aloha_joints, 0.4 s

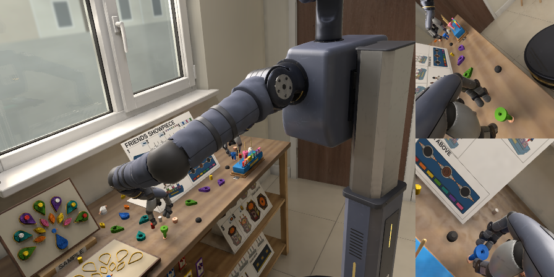R joints 61 29 -90 81 45 -40 35, 591 -68 796, 0 0 -100, 84 54 0, 18, tips 15 27 124, 24 60 126, 6 61 125, -10 40 58, -21 40 53. L joints -12 75 -12 86 116 -64 -97, 357 459 813, 0 0 -100, -21 98 0, 36, tips 14 -22 124, 24 -72 125, 6 -72 125, -10 -40 66, -21 -39 60. Torso joints 734. Base. Camera -518 847 1443, 76 -54 -36, -60 -79 -10
[-0.211, 1.306, -0.211, 1.507, 2.033, -1.109, -1.689, 0.37, 0.014, -0.022, 0.124, 0.024, -0.072, 0.125, 0.006, -0.072, 0.125, -0.010, -0.040, 0.066, -0.021, -0.039, 0.060, 1.062, 0.512, -1.565, 1.420, 0.787, -0.697, 0.613, 0.19, 0.015, 0.027, 0.124, 0.024, 0.060, 0.126, 0.006, 0.061, 0.125, -0.010, 0.040, 0.058, -0.021, 0.040, 0.053, 0.734, 0.000, 0.000, 0.000]

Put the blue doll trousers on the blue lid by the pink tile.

[-0.209, 1.304, -0.212, 1.504, 2.032, -1.110, -1.691, 0.37, 0.015, -0.022, 0.124, 0.024, -0.072, 0.125, 0.006, -0.072, 0.125, -0.010, -0.041, 0.066, -0.021, -0.039, 0.060, 1.120, 0.500, -1.558, 1.434, 0.826, -0.828, 0.697, 0.04, 0.016, 0.029, 0.123, 0.023, 0.058, 0.125, 0.006, 0.060, 0.124, -0.011, 0.042, 0.058, -0.021, 0.040, 0.054, 0.735, 0.000, 0.000, 0.000]
